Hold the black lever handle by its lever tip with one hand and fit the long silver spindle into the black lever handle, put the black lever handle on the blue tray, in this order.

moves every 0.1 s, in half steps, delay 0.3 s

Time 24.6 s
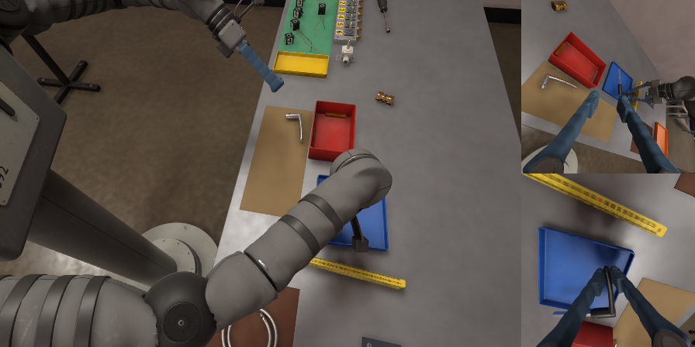C561 R534674311500600503404501473008e467597261 L501627384565563458504441419034e391604457

R500520502
R500508502
hold
hold
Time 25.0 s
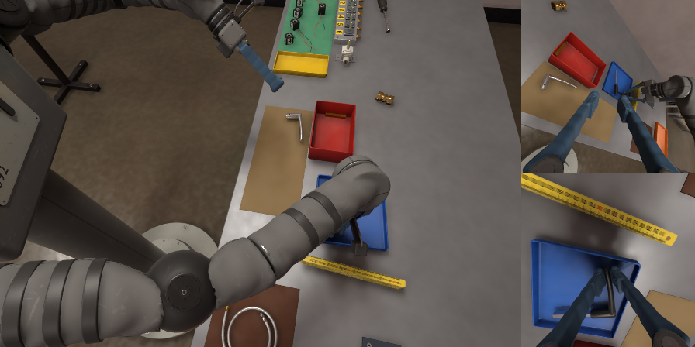C561 R534681310500600500403500475008e466599265 L501627383565563458504441419034e391604458

R500502500498500500512
hold
hold
R500500500500500500500
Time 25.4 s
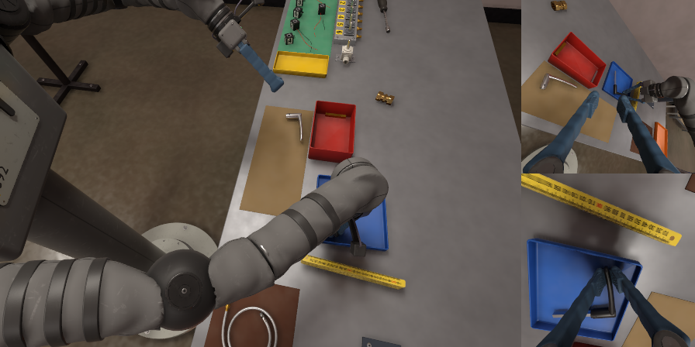C561 R534681310500600500403500475008e466600265 L501627383565563458504441419034e391604458

hold
hold
R498500498
R498482498
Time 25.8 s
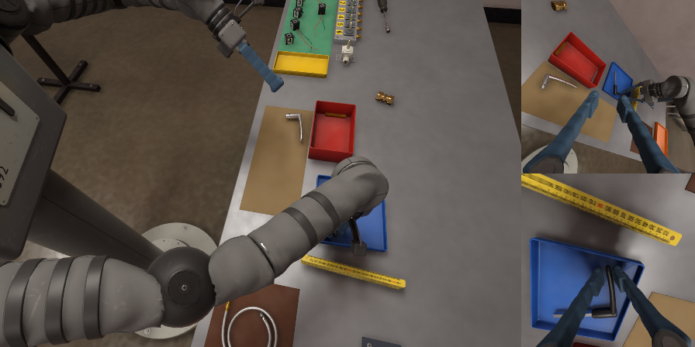C561 R535681310500600500403500475020e466599266 L500627384565563458504441419034e391604458

R498462498500500498500
R491444496502500491500
R478438492506500482500
R466438485511500473500
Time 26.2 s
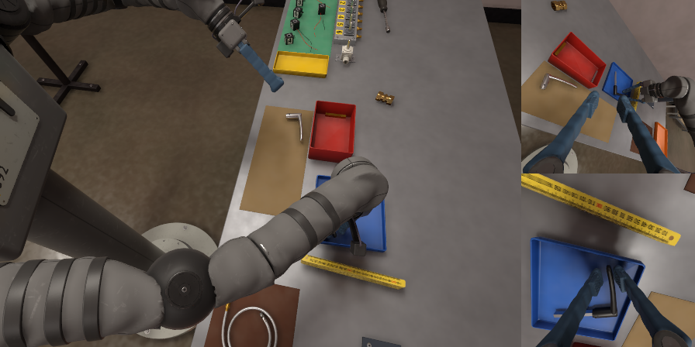C561 R534680310500600500403500475020e466599263 L501627383565563458504441419034e391604458

R453440481513500466500e484498348
R445442481516500462500e474498352
R442440480515500458500e470486361
R440440480517500457500e465486377
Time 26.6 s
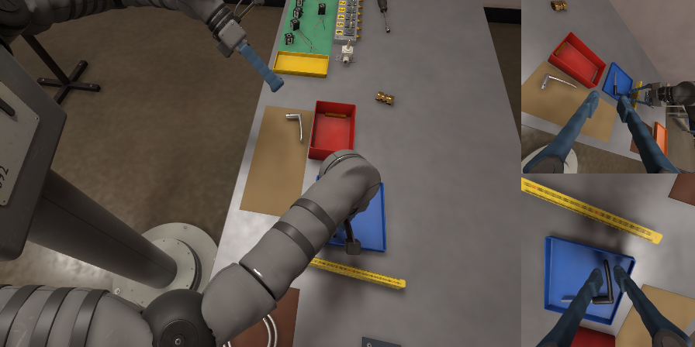C561 R531670309512599503404512475020e466599242 L500627383565563457504441419034e391604458

R441440482518500459500
R447446483515498464500
R458458486513498473500
R474472491508500482500
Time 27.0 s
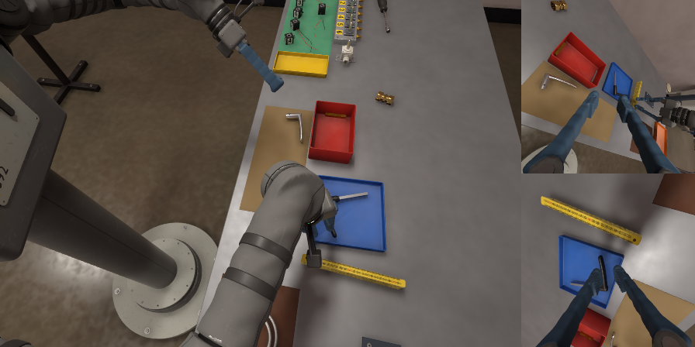C561 R521659305537592512411538477020e460596220 L500627384565563457504441419034e391604458

R487486497504500491500
hold
hold
hold
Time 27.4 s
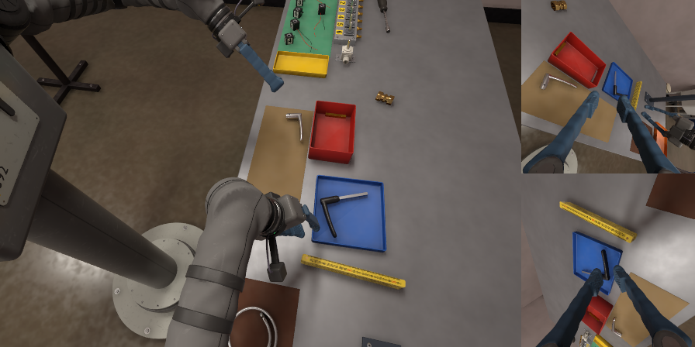C561 R514653303551584518418554480020e456597211 L500627383565563457504441419034e391604458

hold
hold
hold
hold
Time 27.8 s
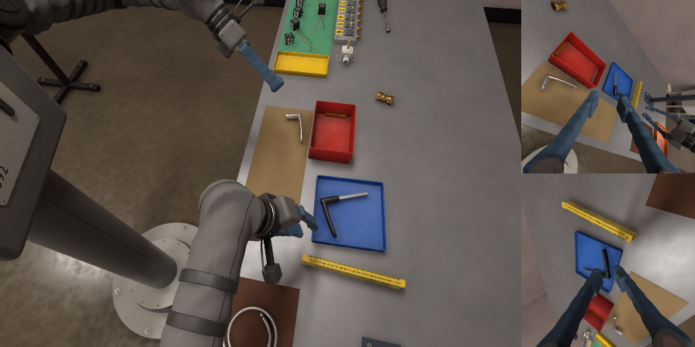C561 R514652303551584518418554480020e456597211 L500627383565563458504441419034e391604458

hold
hold
hold
hold
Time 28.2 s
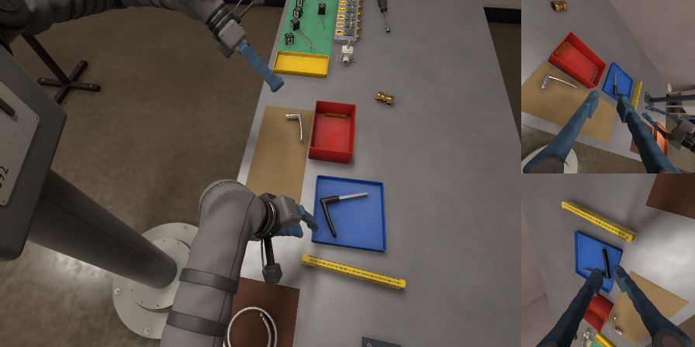C561 R514652303551584518418554480020e456597211 L500627383565563458504441419034e391604458

hold
hold
hold
hold
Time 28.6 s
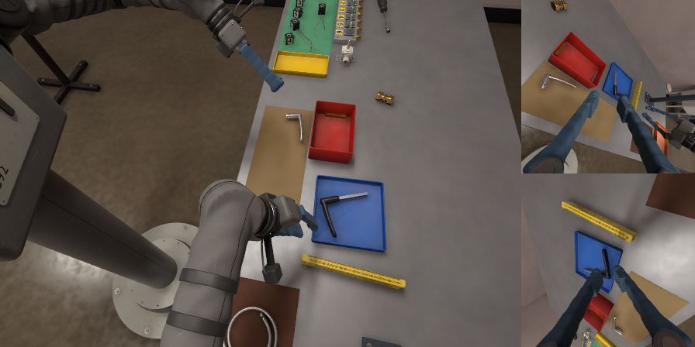C561 R514652303551584518418554480020e456597211 L500627383565563458504441419034e391604458

done
